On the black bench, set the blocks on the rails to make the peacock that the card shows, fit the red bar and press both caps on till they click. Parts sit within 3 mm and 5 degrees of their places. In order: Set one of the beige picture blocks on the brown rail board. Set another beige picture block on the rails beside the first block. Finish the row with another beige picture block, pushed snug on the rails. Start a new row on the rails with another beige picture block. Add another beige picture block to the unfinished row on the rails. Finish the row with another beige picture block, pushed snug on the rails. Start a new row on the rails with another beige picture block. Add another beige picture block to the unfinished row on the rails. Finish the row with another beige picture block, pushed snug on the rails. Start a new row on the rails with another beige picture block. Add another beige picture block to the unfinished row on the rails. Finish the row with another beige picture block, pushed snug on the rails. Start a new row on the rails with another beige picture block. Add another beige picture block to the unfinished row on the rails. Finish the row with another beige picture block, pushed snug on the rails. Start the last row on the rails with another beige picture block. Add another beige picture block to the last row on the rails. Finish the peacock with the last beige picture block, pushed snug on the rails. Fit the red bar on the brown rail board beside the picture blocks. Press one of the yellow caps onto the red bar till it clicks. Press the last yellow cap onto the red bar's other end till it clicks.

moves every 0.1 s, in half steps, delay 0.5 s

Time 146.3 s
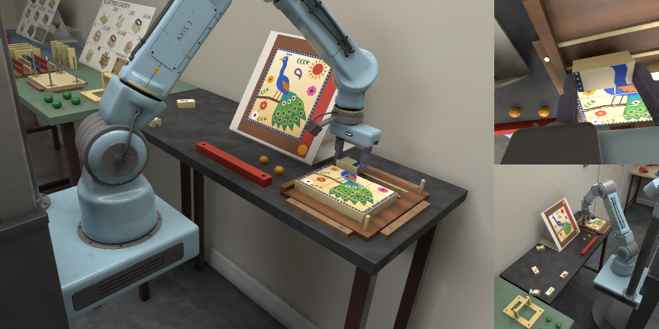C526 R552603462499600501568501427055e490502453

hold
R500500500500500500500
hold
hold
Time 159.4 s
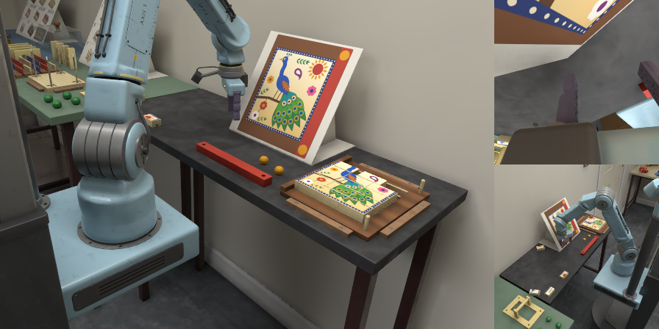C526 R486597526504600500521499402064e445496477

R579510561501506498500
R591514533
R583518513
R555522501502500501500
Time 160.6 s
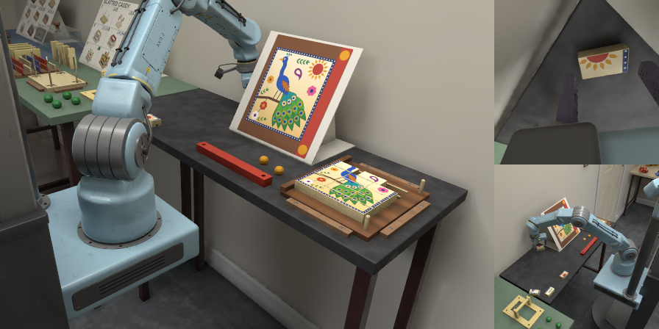C526 R502603567514599501504500400064e452522506

R501524498
R501514498
R500506500
hold
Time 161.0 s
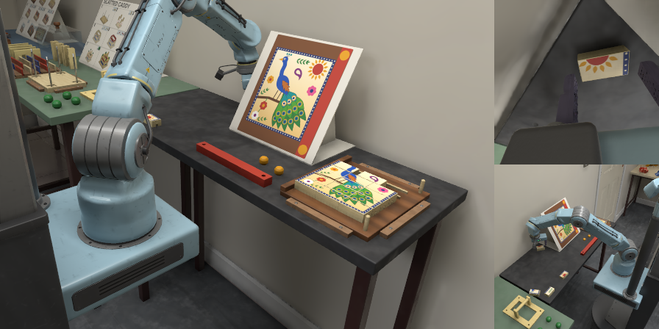C526 R502605567514599501504500400064e452522506

R500500500500500500460
R500500500500500500460
R500500500500500500460
R500500500500500500460
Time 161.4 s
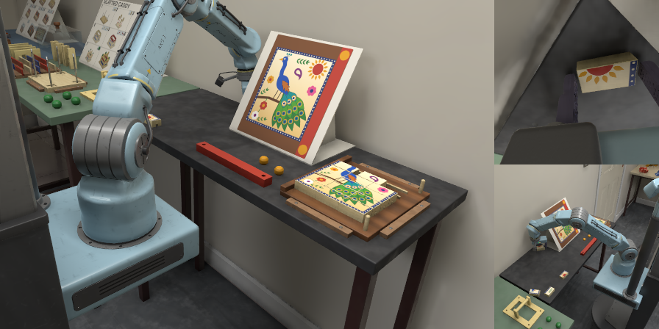C526 R502609567514599501504500400064e452524507

R500500500502500501490
R500500500502500501490
R500500500500500500490
hold
hold
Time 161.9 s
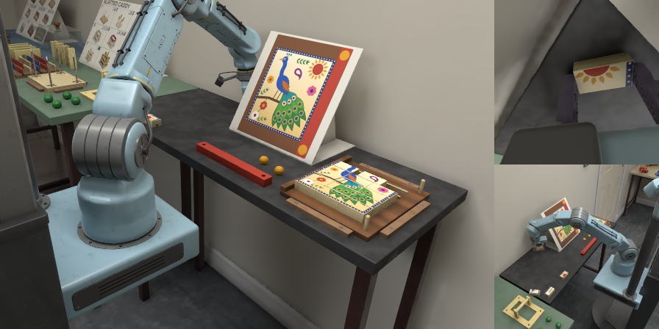C526 R502609567514599501504500400055e452524507

hold
hold
R500484500
R497466501
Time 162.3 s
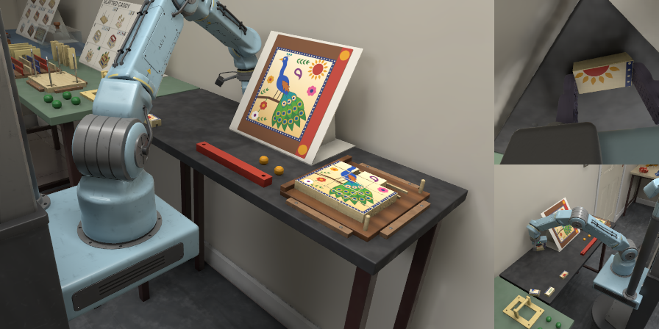C526 R502609567514599501504500400055e453524507

R483450503
R463446501500498500500
R431452494500496500500
R407466479500494500500
R407480457500492500500
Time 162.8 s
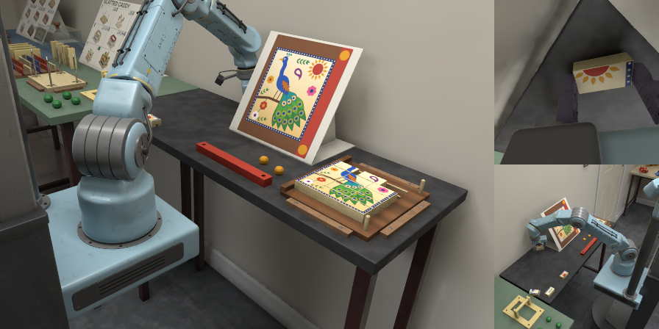C526 R502607567514599501504500400055e452523507

R425488432499490502500
R450494405498490504500
R475498386497488505500
R499500374497486510500
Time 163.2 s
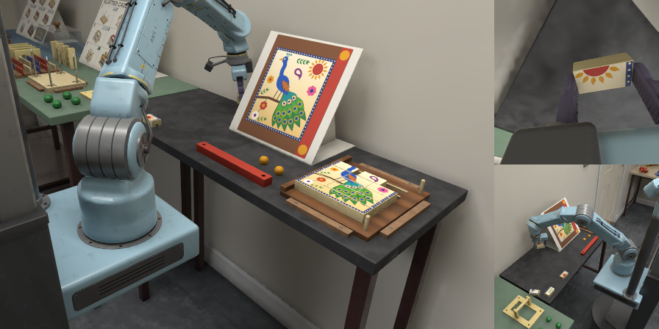C526 R491596566514599502506501400055e447517502

R518500372496484512500
R536500377495482513500
R547498378496482512500
R556498382495482509500
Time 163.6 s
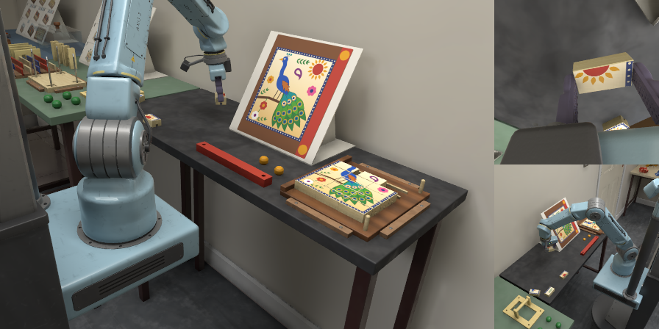C526 R477595549512599502513501401055e437504490

R563498386495480506500
R570500390496480503500e528486458
R575500392499480502500e526490462
R578500401500482500500
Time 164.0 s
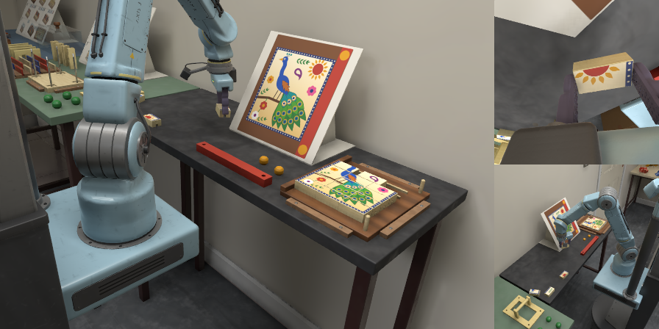C526 R482595522504600502526501403055e443493473

R587500401499482497500
R591500405500482496500
R593500411504482493500
R596500414505482491500
